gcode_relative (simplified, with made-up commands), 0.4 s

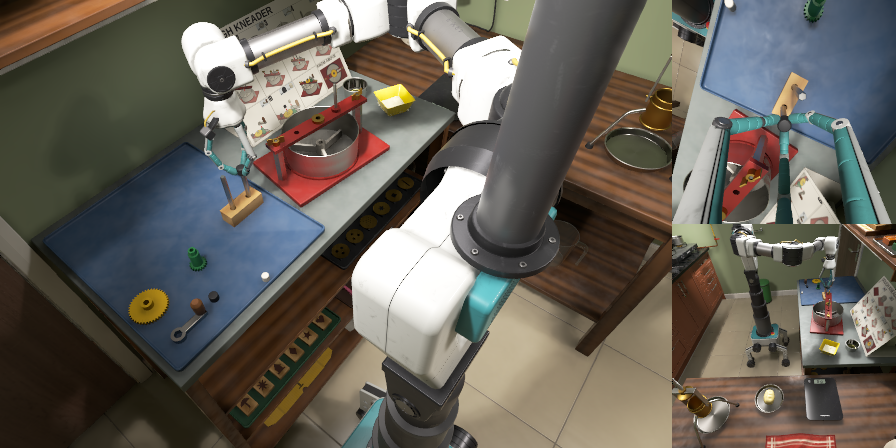R 592 -157 968, 0 0 -100, 100 -5 0, 15, tips 0 -13 198, 12 7 199, -13 8 199. Base. Camera -73 263 1677, 43 -47 -78, -77 -63 -5

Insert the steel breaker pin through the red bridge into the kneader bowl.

G91 G1 X-2.7 Y-42.0 Z71.1 A-0.2 B-0.8 C0.0 S25.7
